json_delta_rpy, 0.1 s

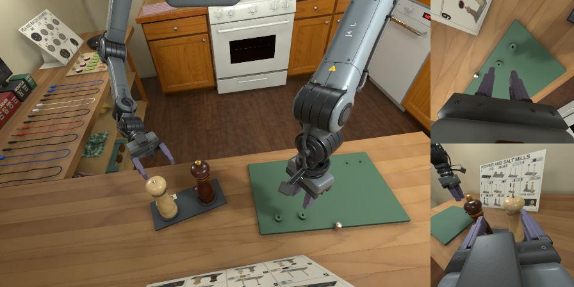R 547 -21 156, 61 78 -9, 79 -62 0, 78. L 536 391 126, 0 0 -100, -68 -73 0, 34. Base. Camera 898 328 686, -64 -28 -71, -29 95 -11

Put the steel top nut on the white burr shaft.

{"right": {"position": {"x": 7.0, "y": -3.8, "z": 0.0}, "rotation": {"roll": -0.1, "pitch": 0.0, "yaw": -0.6}}, "left": {"position": {"x": 0.1, "y": 21.3, "z": -8.6}, "rotation": {"roll": 0.0, "pitch": 0.0, "yaw": 7.4}}}
